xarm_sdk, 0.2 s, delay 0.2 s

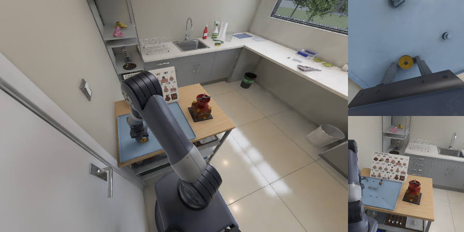R 460 176 18, -1 -1 -100, -26 -97 1, 54. Base. Camera 13 125 747, 60 -24 -76, -38 -93 0
arm.set_servo_cartesian([460.3, 176.4, 18.1, 179.5, 0.2, -15.2])
arm.set_gripper_position(421)
base.move(0.0, 0.0, 0.0)

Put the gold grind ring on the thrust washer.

arm.set_servo_cartesian([460.6, 176.3, 17.3, 179.5, 0.2, -15.2])
arm.set_gripper_position(199)
base.move(0.0, 0.1, 0.0)
